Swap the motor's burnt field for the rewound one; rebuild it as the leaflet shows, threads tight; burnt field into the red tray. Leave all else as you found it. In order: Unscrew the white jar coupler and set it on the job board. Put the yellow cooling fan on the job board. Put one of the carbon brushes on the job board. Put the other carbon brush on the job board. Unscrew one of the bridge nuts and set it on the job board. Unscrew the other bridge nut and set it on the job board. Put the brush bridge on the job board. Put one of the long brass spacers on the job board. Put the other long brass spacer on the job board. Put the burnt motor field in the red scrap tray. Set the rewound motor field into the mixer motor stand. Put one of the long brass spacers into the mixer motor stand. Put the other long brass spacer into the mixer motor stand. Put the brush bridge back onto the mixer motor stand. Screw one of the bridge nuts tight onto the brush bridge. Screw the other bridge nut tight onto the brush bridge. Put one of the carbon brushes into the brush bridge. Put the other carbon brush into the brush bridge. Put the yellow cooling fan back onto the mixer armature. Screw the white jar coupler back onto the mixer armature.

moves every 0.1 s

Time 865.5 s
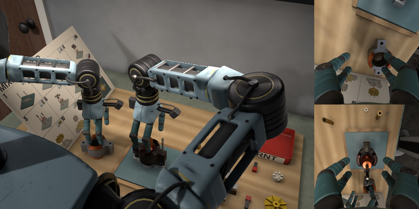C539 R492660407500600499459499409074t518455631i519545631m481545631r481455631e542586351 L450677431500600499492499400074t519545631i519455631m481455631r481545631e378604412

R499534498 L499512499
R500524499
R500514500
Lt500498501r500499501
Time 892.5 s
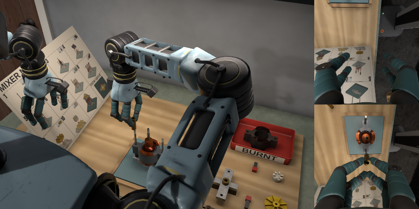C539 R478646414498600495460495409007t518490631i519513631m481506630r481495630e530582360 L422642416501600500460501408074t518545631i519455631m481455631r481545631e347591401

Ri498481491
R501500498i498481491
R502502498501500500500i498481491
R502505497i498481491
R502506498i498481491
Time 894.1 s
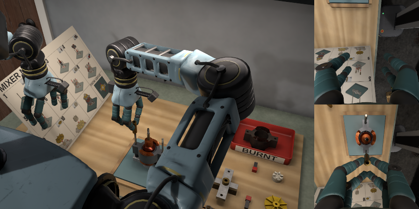C539 R478650413498600496460495409008t519490631i519513631m481506630r481495630e530582359 L422642416501600500460501408074t518545631i519455631m481455631r481545631e347591401

Ri498481491
Ri498481491
Ri498481491
Ri498481492
Ri498481492
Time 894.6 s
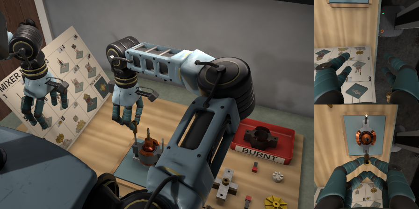C539 R478650413498600496460495409008t519489631i519513631m481506630r481495630e530582359 L422642416501600500460501408074t518545631i519455631m481455631r481545631e347591401

Ri498481491
R501505498i498481491
R501514498i498481491
R501523498i498481491
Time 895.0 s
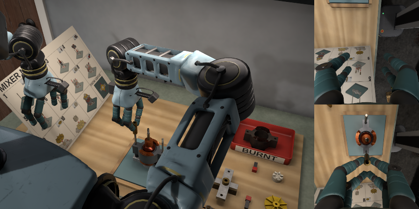C539 R478651413498600496460495409008t519489631i519513631m481506630r481495630e530583360 L422642416501600500460501408074t518545631i519455631m481455631r481545631e347591401

R501529499i498481491
R501528499i498481491
R501523499i498481491
R501515498i498481491
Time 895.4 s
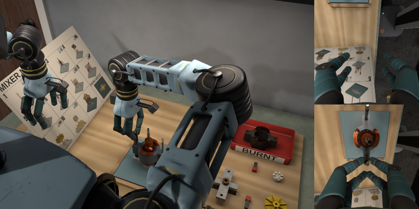C539 R478660413498600495460495409007t519490631i519513631m481506630r481495630e530587361 L422642416501600500460501408074t518545631i519455631m481455631r481545631e347591401

Ri498481491
Ri498481491
Ri498481491
Ri498481491
Ri498481491
R501500499t500508497i499486494m500490495r500511495
R501500499500499500500t500503499i500495498m500496498r500504498
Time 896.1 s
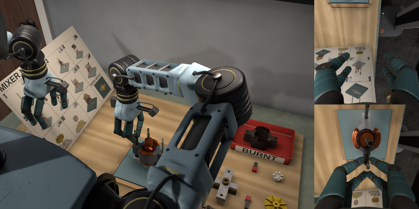C539 R478662413498600496460495409008t519489631i519513631m481506630r481495630e530588361 L422642416501600500460501408074t518545631i519455631m481455631r481545631e347591401

Rt500499500i500501500m500501500r500499500
Rt500497500i500503500m500503500r500497500
R501498498t500495500i500504500m500505500r500495500
R501490498t500488500i500510499m500512500r500486500
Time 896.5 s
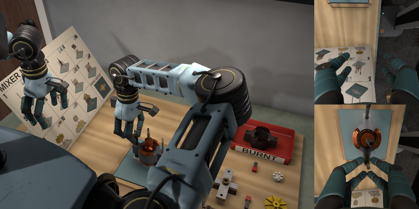C539 R478662413498600495460495408013t519487631i519516632m481509631r481493631e530588361 L422642416501600500460501408074t518545631i519455631m481455631r481545631e347591401

R500481499t499492500i500507499
R500472499i500503500
R500467499i500499500m500504500r500495500
R500464498
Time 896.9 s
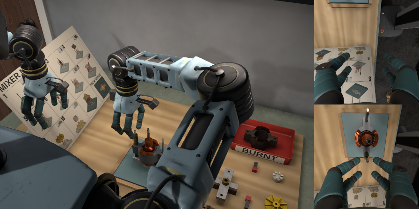C539 R478655413498600496460495408028t518479631i519522631m481520631r481480631e530585360 L422642416501600500460501408074t518545631i519455631m481455631r481545631e347591401

R502464499500498500500
R513468501500483501500
R524474503501464501500
R535484504501448502500
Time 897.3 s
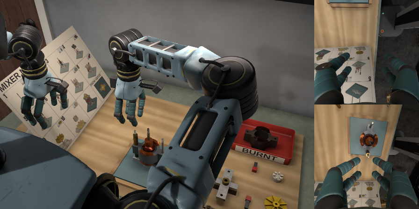C539 R482644414498600496476495403027t518479631i519521631m481521631r481479631e532581358 L422642416501600500460501408074t518545631i519455631m481455631r481545631e347591401

R541493505502438502500
R544499506502434502500
R545501506502432501500e517508489
R545502506502432501500e515508490
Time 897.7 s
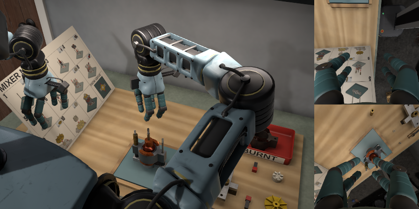C539 R496642416498600497548498412027t518479631i519521631m481521631r481479631e539584354 L422642416501600500460501408074t518545631i519455631m481455631r481545631e347591401

R544502505502431501500e514507490
R544502505502431501500
R544502506502431501500
R545503506502432500500
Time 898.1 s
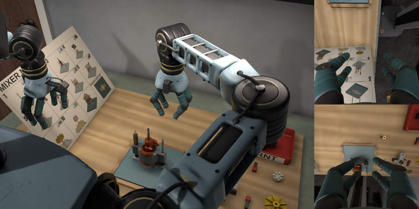C539 R509643418499600498593500464027t518479631i519521631m481521631r481479631e544587350 L422642416501600500460501408074t518545631i519455631m481455631r481545631e347591401

R544507506501431500500
R544516506501431500500
R543529506501432500500
R540546505502439500500
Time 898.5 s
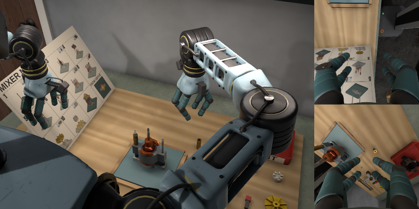C539 R526648421500600498587501550027t518479631i519521631m481521631r481479631e547591348 L422642416501600500460501408074t518545631i519455631m481455631r481545631e347591401

R534560504502447500500
R527561503501458500500
R521554502501467499500
R512535501501479499500
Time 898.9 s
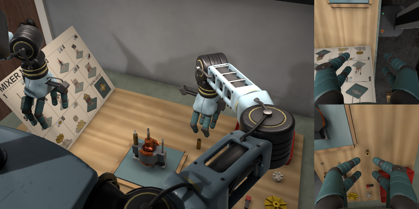C539 R536667423500600499549501587027t518479631i519521631m481521631r481479631e547601348 L422642416501600500460501408074t518545631i519455631m481455631r481545631e347591401

R505517499
hold
hold
R500500499
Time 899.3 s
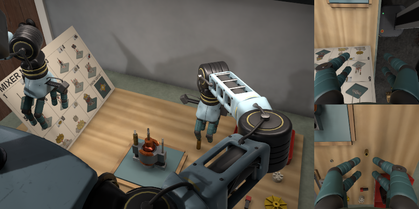C539 R537672423500600500540500592027t518479631i519521631m481521631r481479631e547603348 L422642415501600500460501408074t518545631i519455631m481455631r481545631e347591401

hold
hold
R499508499
R499517499
R499524499
